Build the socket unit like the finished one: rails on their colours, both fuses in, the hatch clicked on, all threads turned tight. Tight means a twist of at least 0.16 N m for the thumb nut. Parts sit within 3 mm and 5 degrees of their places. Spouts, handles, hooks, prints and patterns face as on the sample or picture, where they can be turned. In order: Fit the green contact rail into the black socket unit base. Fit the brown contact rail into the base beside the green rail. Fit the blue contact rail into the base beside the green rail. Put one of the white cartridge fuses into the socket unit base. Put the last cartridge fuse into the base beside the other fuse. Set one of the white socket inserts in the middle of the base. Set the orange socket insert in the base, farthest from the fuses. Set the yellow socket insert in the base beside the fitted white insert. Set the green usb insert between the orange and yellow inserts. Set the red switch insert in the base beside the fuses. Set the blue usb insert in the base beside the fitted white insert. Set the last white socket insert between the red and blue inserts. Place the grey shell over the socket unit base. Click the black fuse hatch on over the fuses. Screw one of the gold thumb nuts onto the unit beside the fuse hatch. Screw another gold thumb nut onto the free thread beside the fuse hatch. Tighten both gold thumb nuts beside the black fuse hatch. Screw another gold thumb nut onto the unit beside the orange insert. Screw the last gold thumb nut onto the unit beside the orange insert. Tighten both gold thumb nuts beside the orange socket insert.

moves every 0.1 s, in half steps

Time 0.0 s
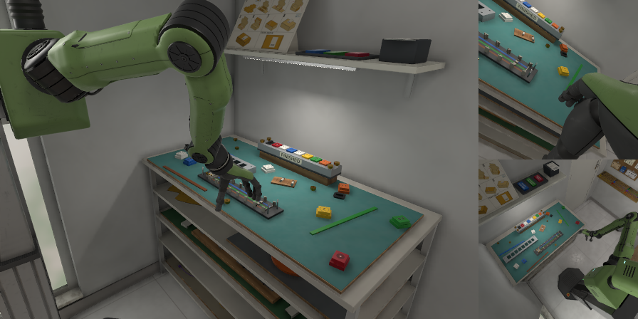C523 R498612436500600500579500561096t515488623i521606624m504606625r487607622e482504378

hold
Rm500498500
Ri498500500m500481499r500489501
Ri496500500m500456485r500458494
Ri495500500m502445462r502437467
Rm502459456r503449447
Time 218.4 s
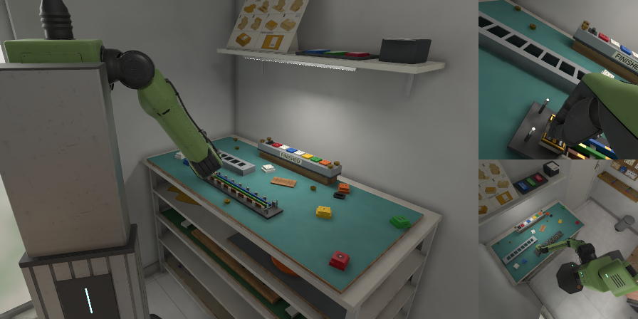C523 R468651570490599510576501565000t516541624i518551625m507544571r490540563e474599477

R506494497498500498500t500504498i501496498m500500499r500500499
R504474499499502496500t498484501i497517501m500499502r500500502
R500452502501502494500t499471501i495530500m499499504r500500504
R498442500501502494500t499471500i497530500
R498448498501502494500m500500502
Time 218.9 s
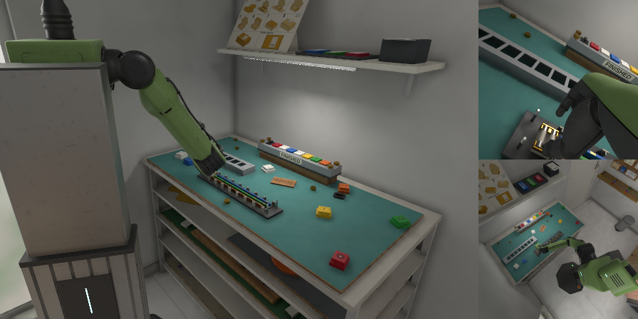C523 R469641570495599510577498564032t515514625i516580626m506543573r490540566e476598478

R498462500501502496500i499507499
R500480500
hold
R500500500
hold
B501500501
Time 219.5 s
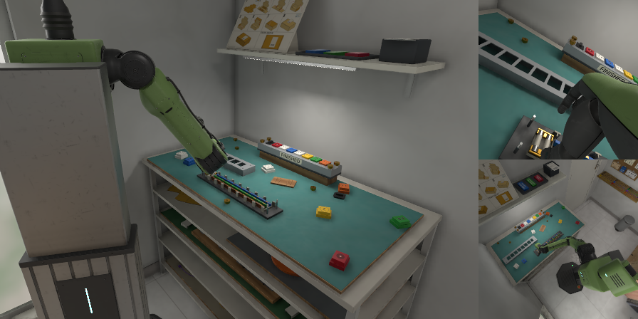C523 R469637570496599510577497563038t515510624i515583625m506543574r490540566e477597479

B508500510
B520500525
B534501543
R494504511 B545502557
B551503564
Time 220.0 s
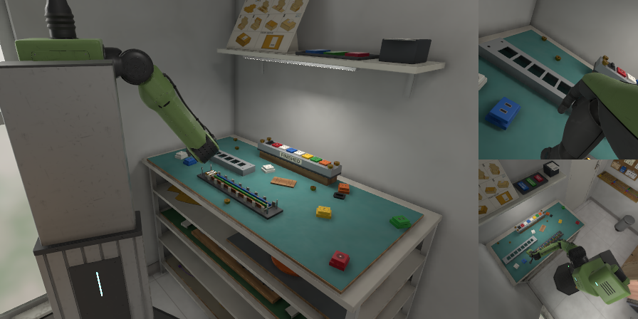C523 R445637595494599509568497574038t515510624i515583625m506543574r490540566e469597502

B552503565
B548503559
B540502550
B529501535
R503498495 B515501518
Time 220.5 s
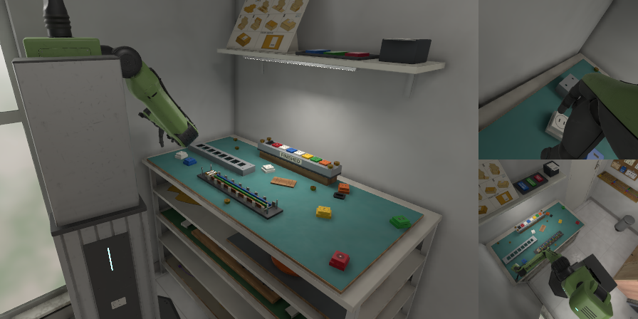C523 R410637623493599508553497585038t515510624i515583625m506543574r490540566e447597539

R505498493
hold
hold
hold
R497502505
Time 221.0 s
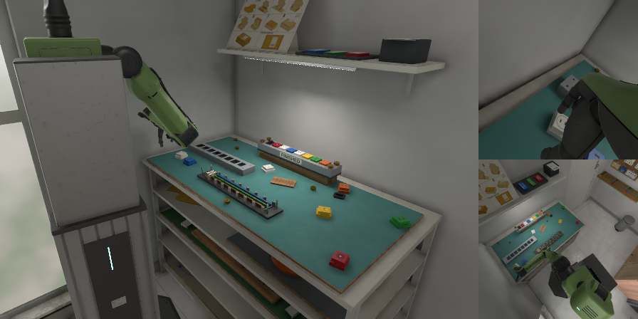C523 R409637623493599508552497585038t515510624i515583625m506543574r490540566e447597540

hold
hold
R504500499 B500500500
R516506511497500492500
R533516524492502487500
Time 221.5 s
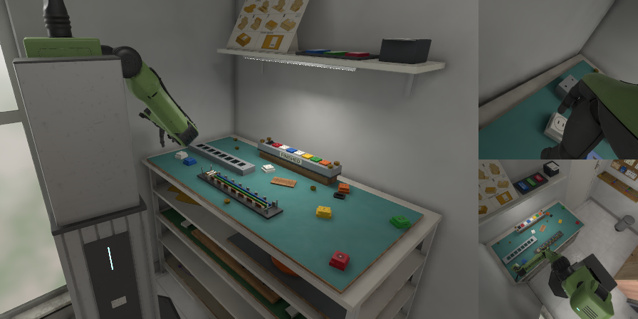C523 R412638625496600506552497585038t515510624i515583625m506543574r490540566e447596541

R549530536489506486500
R560540540489508486500
R553540533490506490500
R537534522493504493500
R518518509495502497500
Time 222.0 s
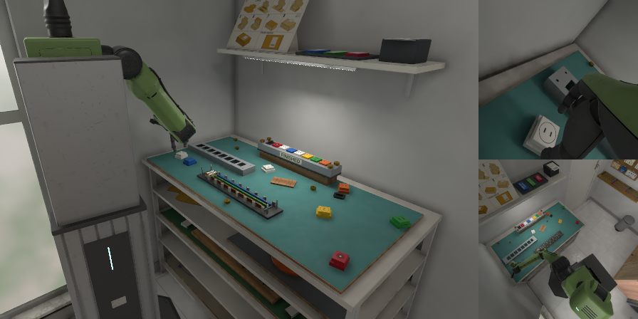C523 R424648633506600497557499582038t515510624i515583625m506543574r490540566e443596548

R506504501
R502498500
hold
hold
hold
R500514500503502504500
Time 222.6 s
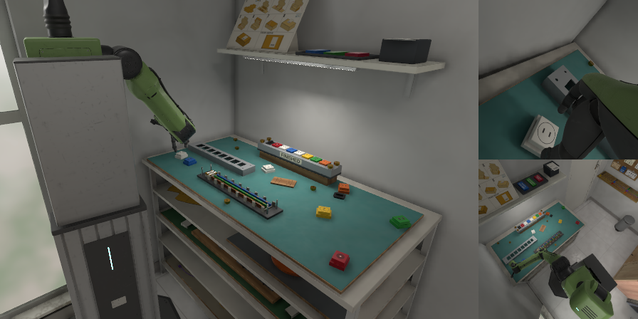C523 R425648633506600497557499582038t515510624i515583625m506543574r490540566e443595548

R500528500503502506500
R500534500503500506500
R500530500503498506500
R500518500
hold
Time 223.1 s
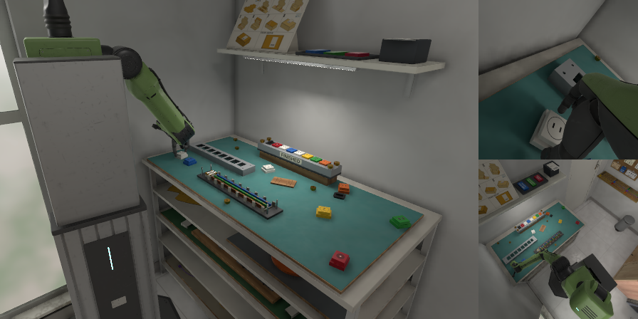C523 R424655633502600499557500582038t515510624i515583625m506543574r490540566e442597546

hold
Rt500505500i500495500
Rt500506500
Ri500495500
Rt500504500i500495500
Rt500503500i500495500
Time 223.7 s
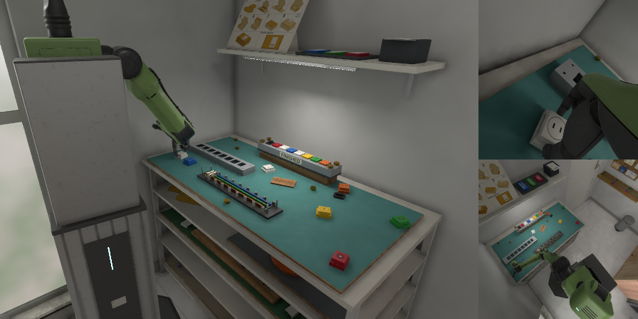C523 R424655633501600499557500582029t515516624i515577625m506543574r490540566e442597546

Rt500503500i500495500
Rt500503500i500495500
Rt500499500i501500500
Rt501508499i501492499m500500499r500500499
Rt502518497i502483496m500500497r500500497
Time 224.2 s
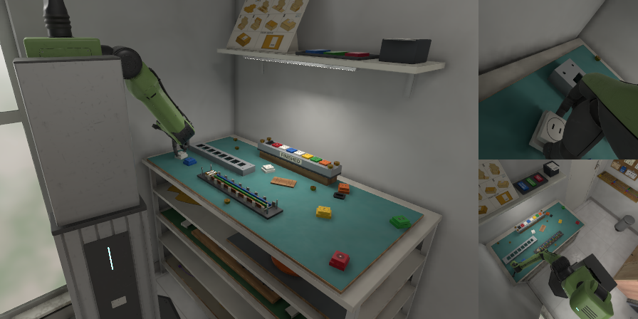C523 R425655633501600499557500582025t515518624i516573625m506543573r490540565e442597546

Rt502525495i502477494
Rm500500497r500500497
Rt502525494i503476493m500500497r500500497
Rm500500497
Rm500500497r500500497
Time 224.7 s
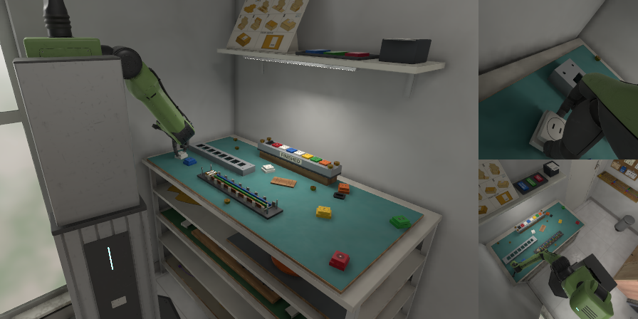C523 R424655633502600499557500582023t515520624i515572625m507543568r490540561e442597546

R500496500
R500480500502502498500m500500497r500501497
R498458500503502495500
R492440510503500495500m500500497r500501498
R485434519503498495500
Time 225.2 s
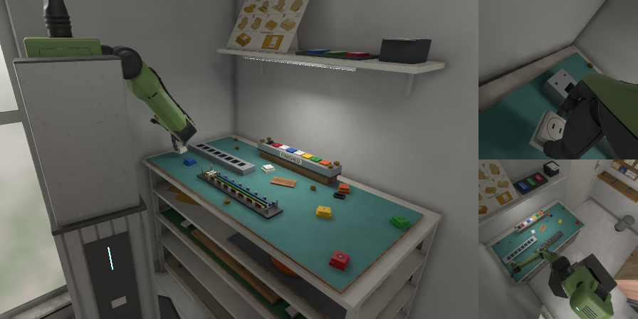C523 R424645634504600501557497582023t515520624i515572625m507543564r490541557e444595547

R484444521501496496500
R487460519499494496500t501524494m500501499r500501499
R494478511
hold
R500500498500500500500
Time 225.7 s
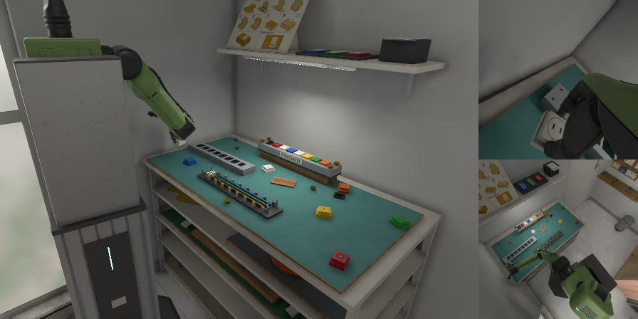C523 R422638638507600502555495584024t514520624i515572625m507544563r490542556e443594552

R500500498
hold
B495500498
B486500495
R502498498 B476500490
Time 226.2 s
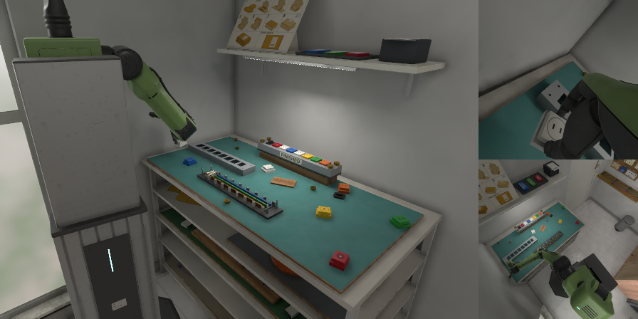C523 R425638634507600501556495583024t514520624i515572625m507544563r490542556e445594549

B467500487
B458501484
B451501481
B444501479
R502498498 B439501477
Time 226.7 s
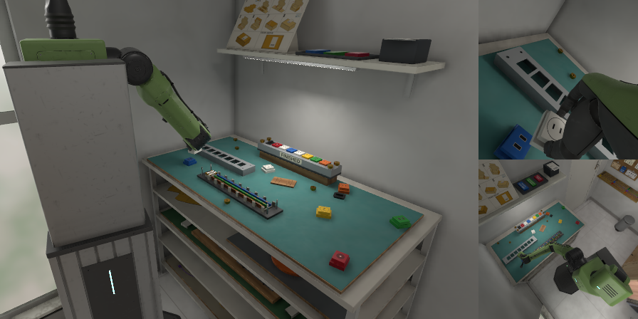C523 R449638608507600501561495579024t514520624i515572625m507544563r490542556e461594524

B435501474
B434502473
B433502472
B433502474
B435501476
